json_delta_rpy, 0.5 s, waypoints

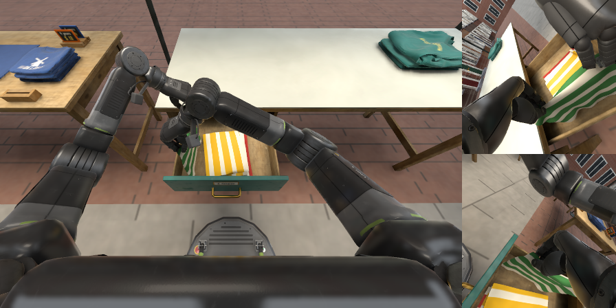R 388 168 853, 0 0 -100, -1 100 0, 0, tips 18 40 124, 19 57 127, 3 50 127, -13 47 122, -28 50 109. L 564 170 852, 16 0 -99, 0 100 0, 0, tips 15 -36 125, 21 -50 125, 2 -50 126, -12 -47 122, -27 -49 109. Base. Head 0 54. Camera 119 2 1292, 50 0 -87, 0 -100 0

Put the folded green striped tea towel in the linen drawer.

{"right": {"position": {"x": 0.5, "y": -132.1, "z": -45.6}, "rotation": {"roll": 3.0, "pitch": 0.0, "yaw": 0.0}, "thumb": {"thumb_x": 1.1, "thumb_y": 30.5, "thumb_z": -15.6}, "index": {"index_x": 0.6, "index_y": -22.9, "index_z": -9.1}, "middle": {"middle_x": 1.5, "middle_y": -12.5, "middle_z": -6.4}, "ring": {"ring_x": 0.0, "ring_y": -0.1, "ring_z": 0.0}, "little": {"little_x": 0.1, "little_y": -0.1, "little_z": -0.1}}, "left": {"position": {"x": 1.0, "y": -132.2, "z": -45.6}, "rotation": {"roll": 3.2, "pitch": 0.0, "yaw": 0.4}, "thumb": {"thumb_x": 4.2, "thumb_y": -32.6, "thumb_z": -15.5}, "index": {"index_x": -1.8, "index_y": 18.0, "index_z": -8.5}, "middle": {"middle_x": 3.0, "middle_y": 10.5, "middle_z": -6.1}, "ring": {"ring_x": 0.0, "ring_y": -0.7, "ring_z": -0.1}, "little": {"little_x": 0.0, "little_y": -0.2, "little_z": 0.0}}, "head": {"pan": -0.1, "tilt": 0.0}}
